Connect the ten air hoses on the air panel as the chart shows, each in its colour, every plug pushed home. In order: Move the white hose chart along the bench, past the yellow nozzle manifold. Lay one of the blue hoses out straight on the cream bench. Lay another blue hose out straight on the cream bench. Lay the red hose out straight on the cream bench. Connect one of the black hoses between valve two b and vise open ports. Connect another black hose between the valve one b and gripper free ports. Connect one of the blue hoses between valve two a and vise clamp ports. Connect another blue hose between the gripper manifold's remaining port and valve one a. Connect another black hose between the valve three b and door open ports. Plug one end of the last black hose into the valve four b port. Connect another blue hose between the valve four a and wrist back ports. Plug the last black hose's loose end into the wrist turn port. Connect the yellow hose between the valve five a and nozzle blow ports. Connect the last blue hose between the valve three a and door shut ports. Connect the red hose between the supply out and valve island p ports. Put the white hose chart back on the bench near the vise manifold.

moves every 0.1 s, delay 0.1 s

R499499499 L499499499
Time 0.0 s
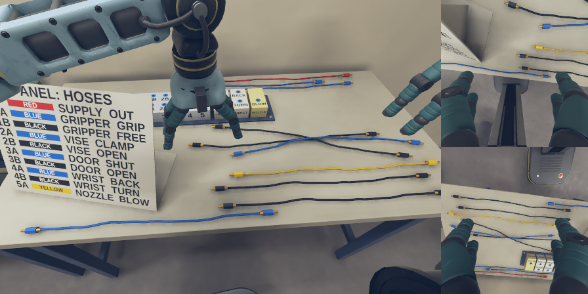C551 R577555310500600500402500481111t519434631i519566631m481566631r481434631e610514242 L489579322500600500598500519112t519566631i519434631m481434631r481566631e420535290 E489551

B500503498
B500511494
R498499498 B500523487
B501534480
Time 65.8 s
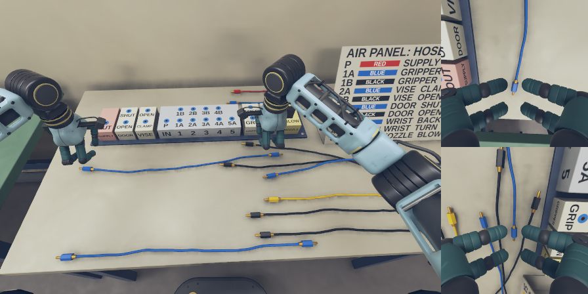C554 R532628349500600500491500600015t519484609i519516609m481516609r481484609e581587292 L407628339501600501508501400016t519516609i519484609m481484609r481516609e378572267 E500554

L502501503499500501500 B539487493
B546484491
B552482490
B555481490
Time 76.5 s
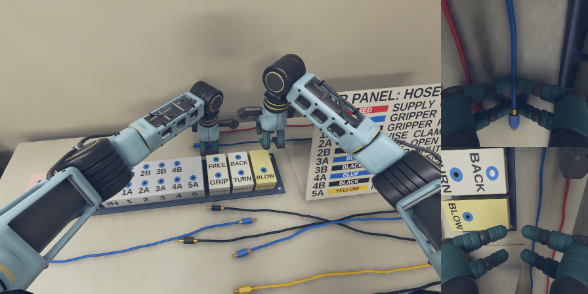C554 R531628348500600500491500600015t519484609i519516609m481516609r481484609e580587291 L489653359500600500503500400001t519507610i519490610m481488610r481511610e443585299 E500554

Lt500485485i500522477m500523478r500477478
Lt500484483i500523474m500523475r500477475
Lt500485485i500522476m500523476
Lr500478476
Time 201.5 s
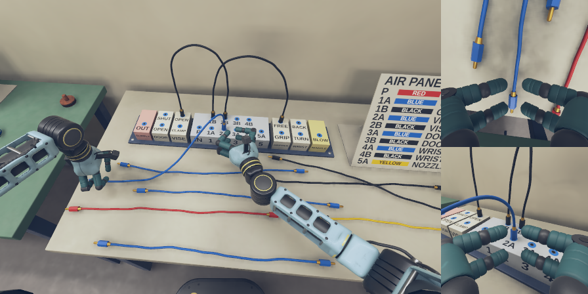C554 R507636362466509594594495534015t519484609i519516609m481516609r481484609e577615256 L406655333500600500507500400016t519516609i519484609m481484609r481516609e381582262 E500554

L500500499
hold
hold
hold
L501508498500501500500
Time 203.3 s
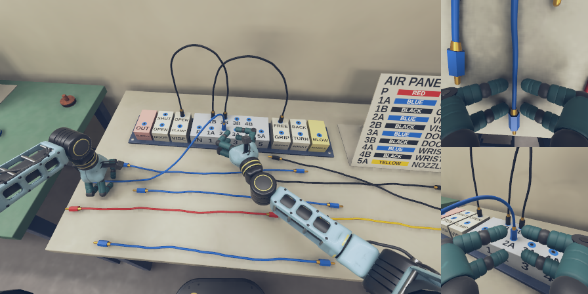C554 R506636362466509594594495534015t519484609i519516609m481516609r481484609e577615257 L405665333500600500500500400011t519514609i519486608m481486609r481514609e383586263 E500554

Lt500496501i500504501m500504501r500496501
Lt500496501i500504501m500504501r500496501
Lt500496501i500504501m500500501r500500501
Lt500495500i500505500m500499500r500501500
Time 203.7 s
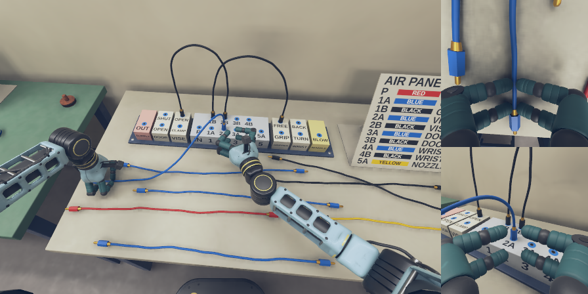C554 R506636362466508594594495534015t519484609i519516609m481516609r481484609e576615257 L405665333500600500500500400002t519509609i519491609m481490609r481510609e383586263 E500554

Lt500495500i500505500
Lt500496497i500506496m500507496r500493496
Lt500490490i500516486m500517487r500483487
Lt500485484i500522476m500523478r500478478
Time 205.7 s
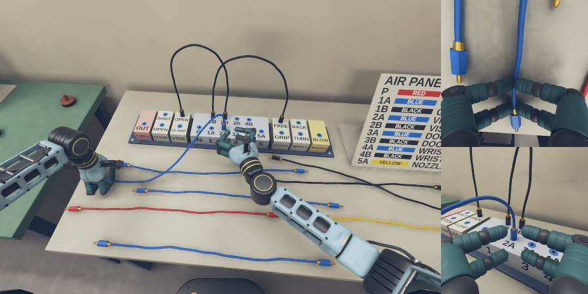C554 R507636362466509594594495534015t519484609i519516609m481516609r481484609e577615256 L405664332500600500500500400000t519507609i519492609m481491609r481509609e383586263 E500554

L503485499
L502491499
hold
hold
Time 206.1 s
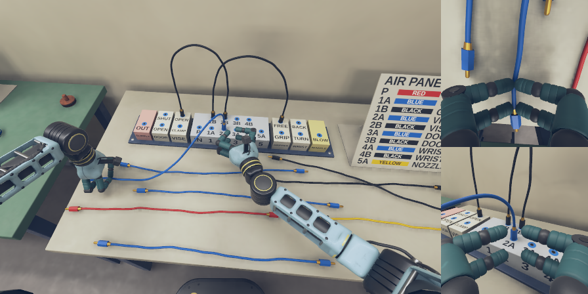C554 R506636362466508594594495534015t519484609i519516609m481516609r481484609e577615256 L406660333500600500500500400000t519507609i519492609m481491609r481509609e382584263 E500554

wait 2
L501486499501499498500
L501474499503497495500
L502472500507494491500
L504478501510491487500
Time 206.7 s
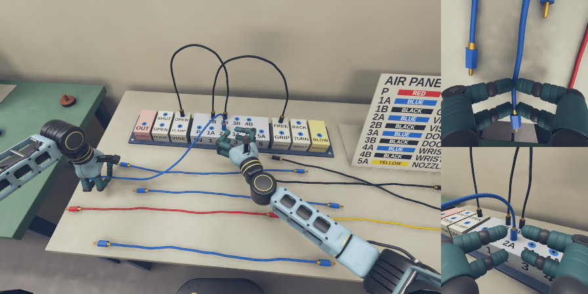C554 R507636362466509594594495534015t519484609i519516609m481516609r481484609e577615256 L406657333502600501502501400000t519507609i519492609m481491609r481509609e381583262 E500554

L508484503513489486500
L511486506515488485500
L515486508516487486500
L518485510517487487500
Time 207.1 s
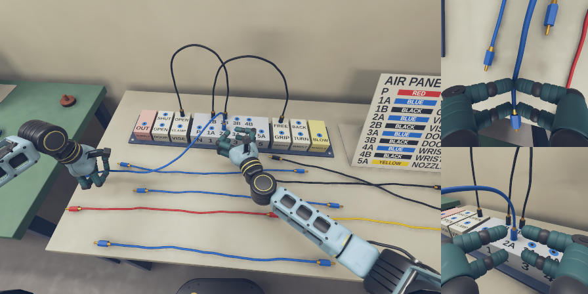C554 R507636362466508594594495534015t519484609i519516609m481516609r481484609e577615256 L408650334515598514513512402000t519507609i519492609m481491609r481509609e376577256 E500554

L521483512517486488500
L524482513517485489500
L526481515517484489500
L529481516517484489500
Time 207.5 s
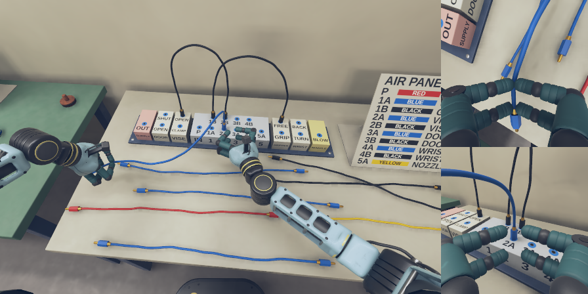C554 R507636362466508594594495534015t519484609i519516609m481516609r481484609e577615256 L414645338524591535531527409000t519507609i519492609m481491609r481509609e374573251 E500554

L530481517517485488500
L530481517516485487500e502508498
L530482517516485487500e504513499
L530482517515485486500e507520499
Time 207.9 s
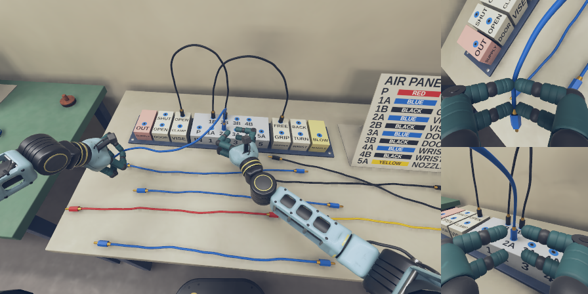C554 R507636362466509594594495534015t519484609i519516609m481516609r481484609e577615256 L423639345527579555550537422000t519507609i519492609m481491609r481509609e374574250 E500554

L530483518514486485500e511529497
L530484518514487483500e516536496
L529485518514488482500
L528486518513489481500
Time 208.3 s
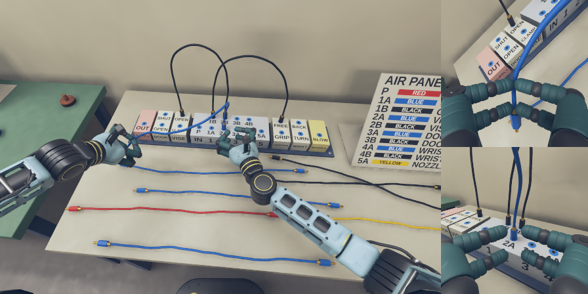C554 R506636362466509594594495534015t519484609i519516609m481516609r481484609e577615256 L433633351529565571568538437000t519507609i519492609m481491609r481509609e377581249 E500554

L528487518513491481500
L527488518512493480500
L526490517512495479500
L525491517512497478500
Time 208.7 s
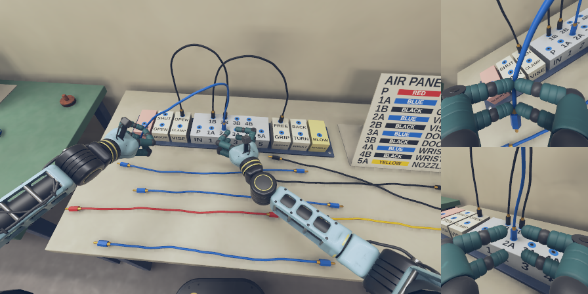C554 R507636362466509594594495534015t519484609i519516609m481516609r481484609e577615256 L442629357533548582581530450000t519507609i519492609m481491609r481509609e384595247 E500554

L523493516512499477500
L521494517511500478500
L518496516511502478500
L516498517510504478500
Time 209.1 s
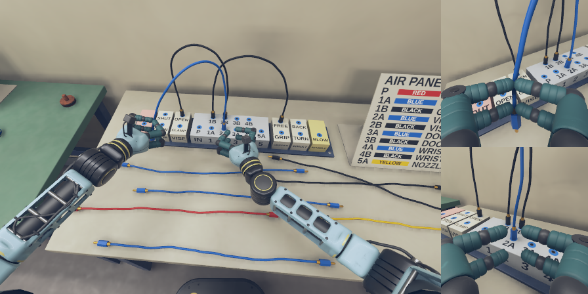C554 R506636362466509594594495534015t519484609i519516609m481516609r481484609e577615257 L450626363540528587588514455000t519507609i519492609m481491609r481509609e393604247 E500554

L516501519510505480500
L516503523509505483500
L518505528
L520506533503502495500
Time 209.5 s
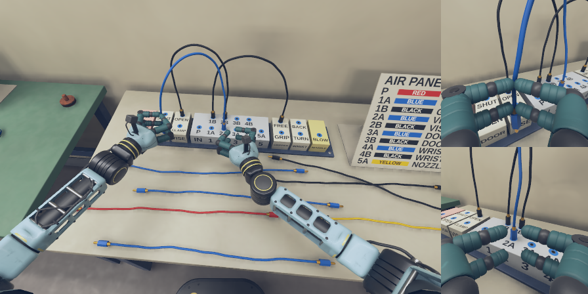C554 R506636362466509594594495534015t519484609i519516609m481516609r481484609e577615256 L455626370549508587587499451000t519507609i519492609m481491609r481509609e397606254 E500554

L521507534
L520507532
L514504522
hold
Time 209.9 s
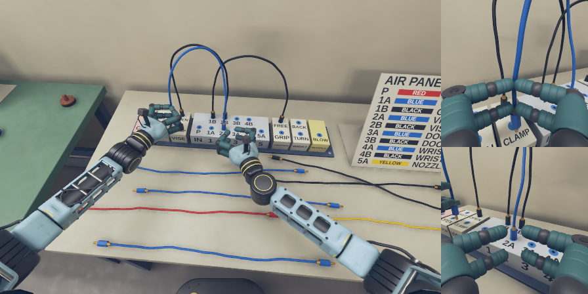C554 R506636362467509594594495534015t519484609i519516609m481516609r481484609e577615256 L462628380551503586586496449000t519507609i519492609m481491609r481509609e404606265 E500554

hold
hold
hold
Lr500496498
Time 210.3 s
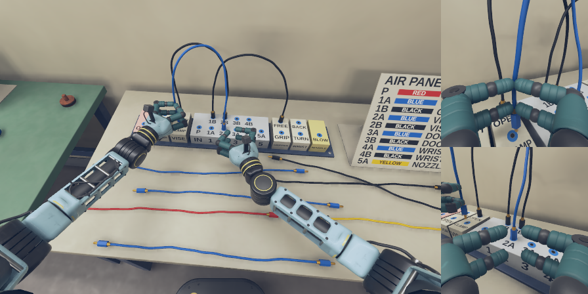C554 R506636362466508594594495534015t519484609i519516609m481516609r481484609e577615256 L464628383551503586586496450000t519507609i519492609m481491609r481509609e406605269 E500554

L501501499502500502500
L502504498507500507500
L502506497510500509500
L502507497
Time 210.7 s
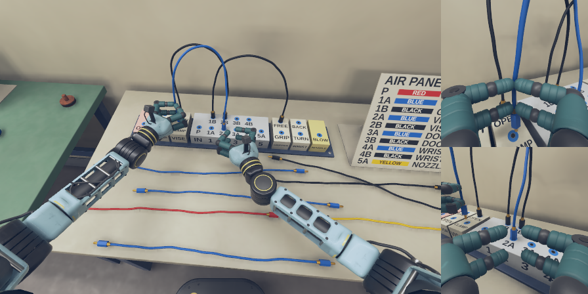C554 R506636362466509594594495534015t519484609i519516609m481516609r481484609e577615256 L464629383551503586586499449000t519507609i519492609m481491609r481509609e406606268 E500554

L501507498
L501507499
L500507499
L500508499
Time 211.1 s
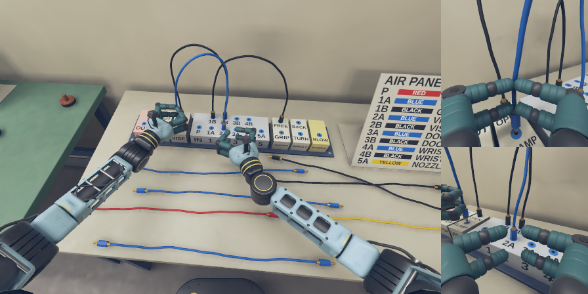C554 R506636362466509594594495534015t519484609i519516609m481516609r481484609e577615256 L464631383551500586586507450000t519507609i519492609m481491609r481509609e408607268 E500554

L500508499
L501510499
L501511499500500501500
hold
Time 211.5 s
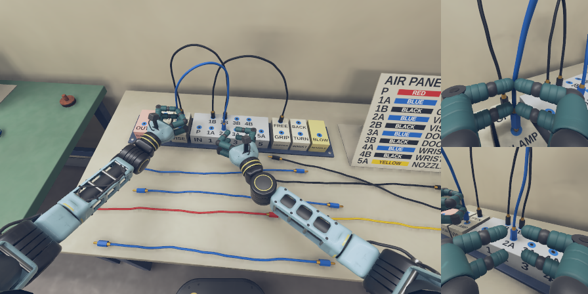C554 R506636362466508594594495534015t519484609i519516609m481516609r481484609e577615256 L464634383550499586586508450000t519507609i519492609m481491609r481509609e409607269 E500554

hold
Lt500498499i500504498m500505497r500496498
Lt500497498i500505497m500505496r500495497
Lm500506496r500494496
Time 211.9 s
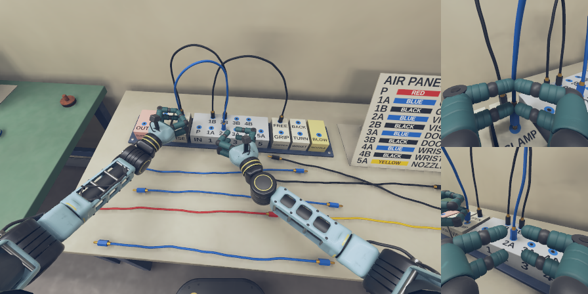C554 R506636363466508594594495534015t519484609i519516609m481516609r481484609e576615257 L464635384551499586586508450000t519506608i519494608m481492609r481508609e410607270 E500554

Lt500496498i500506496m500506496r500493495
hold
Lt500497498i500505497m500505497r500494496
Lt500500499i500501499m500502499r500498498
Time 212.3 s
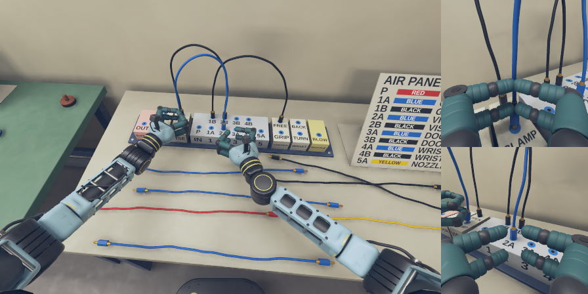C554 R506636363466508594594495534015t519484609i519516609m481516609r481484609e576615257 L464635384551500586586508450000t519505608i519494608m481492608r481508609e410607270 E500554

L498501499i500500499
L498497499t500501500
L499492499
L499487499
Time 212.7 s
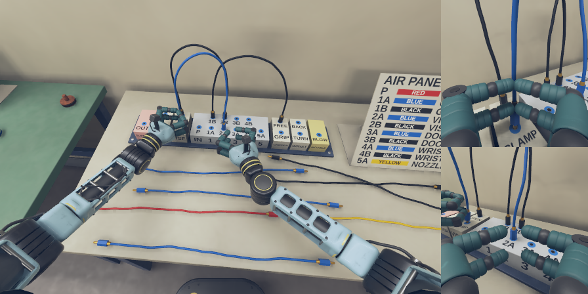C554 R506636363466508594594495534015t519484609i519516609m481516609r481484609e576615257 L464635384550500586586508450000t519506608i519493608m481493608r481508609e410607270 E500554

L500483499t500499499r500498499
L501482498
L501486498t500499500
Lt500499500i500502500
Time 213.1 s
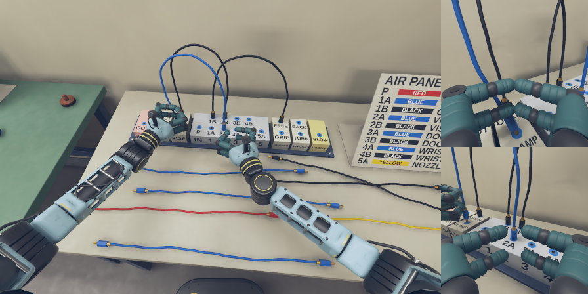C554 R506636362466508594594495534015t519484609i519516609m481516609r481484609e577615256 L464630383550500586586508450000t519507608i519493608m481493608r481507608e408607268 E500554

hold
Lt500498499i500502499
Li500502499
hold
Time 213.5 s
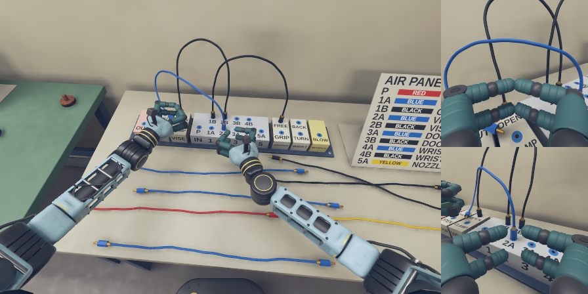C554 R506636362466509594594495534015t519484609i519516609m481516609r481484609e577615256 L464629383550500586586508450000t519506608i519493609m481493608r481507608e407607268 E500554

Lt500499500
hold
hold
Lt500499499
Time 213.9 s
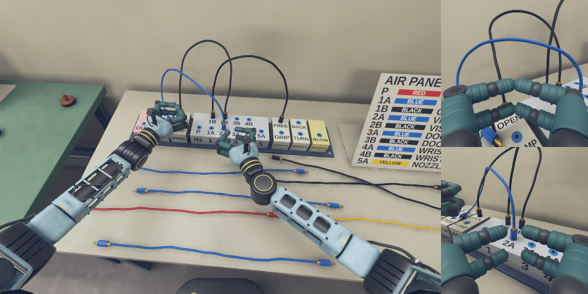C554 R506636362466509594594495534015t519484609i519516609m481516609r481484609e577615256 L464629383550500586586508450000t519506609i519493609m481493608r481507608e407607268 E500554

hold
hold
hold
hold
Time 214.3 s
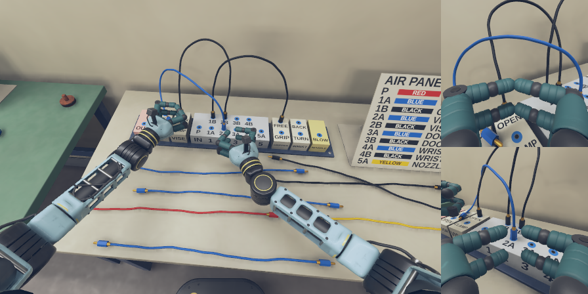C554 R506636362466509594594495534015t519484609i519516609m481516609r481484609e577615256 L464629383550500586586508450000t519506609i519493609m481493608r481507608e407607268 E500554

L496499493496501501500t500500499i500501499m500500499
L492499488492502501500t500504500i500497499m500496500r500503500
L490499488485503502500t500509500i500491500m500491501r500508501
L490500492481503503500t500511500i500489500m500490501r500510501
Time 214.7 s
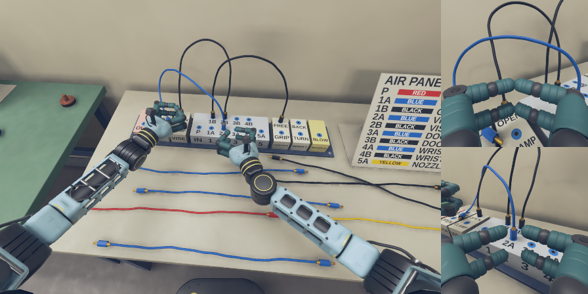C554 R506636362466508594594495534015t519484609i519516609m481516609r481484609e576615256 L463629382551503586586507449000t519508608i519493608m481492608r481508608e405606267 E500554

L490502497477500503500t500508501i500492501r500508501
L488505501476496503500
L487507502478491502500e490484510
L487507503480487502500i500499500m500499500e500496505
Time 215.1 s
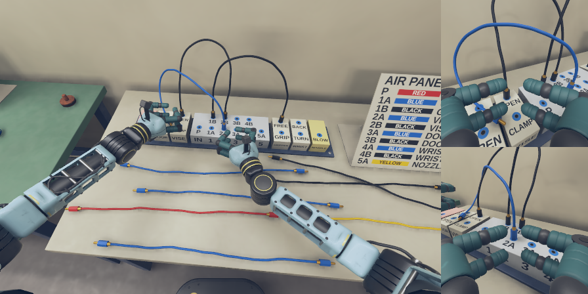C554 R507636362466509594594495534015t519484609i519516609m481516609r481484609e577615256 L460630380551524583585497448019t519518609i519483609m481483609r481517609e396598269 E500554

L489507503483484502500e511510500
L491507503486481502500e521520497
L493507503489478503500e529526496
L494508503492476504500
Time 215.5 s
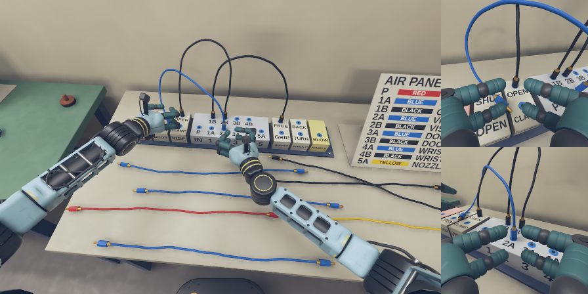C554 R506636362466509594594495534015t519484609i519516609m481516609r481484609e577615256 L456633382538542583592490463020t519518609i519482609m481482609r481518609e398599270 E500554

L494507503495475505500
L496506502498474505500
L497505502502474505500
L499505502504475506500e545520499
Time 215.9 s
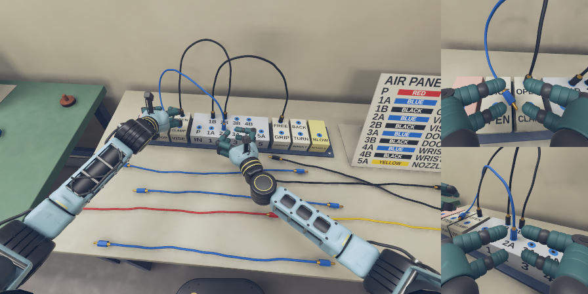C554 R506636362466509594594495534015t519484609i519516609m481516609r481484609e577615256 L453636383514549586599492489020t519518609i519482609m481482609r481518609e409607268 E500554

L499507505506479506500
L499507508507483506500
L500506507506489504500
hold
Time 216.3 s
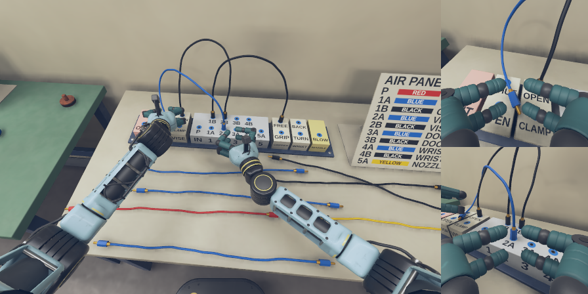C554 R506636362466509594594495534015t519484609i519516609m481516609r481484609e576615256 L451638385489545589599498513020t519518609i519482609m481482609r481518609e421612268 E500554

hold
L500500499500499501500
hold
hold
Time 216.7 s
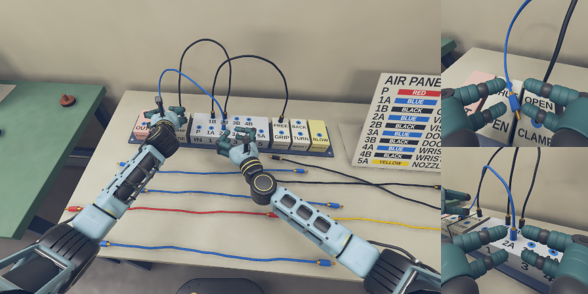C554 R506636362466508594594495534015t519484609i519516609m481516609r481484609e576615256 L451639386484542589598499518020t519518609i519482609m481482609r481518609e425613269 E500554

hold
L500504504500497500500
L499509509501495500500
L498513511501495500500
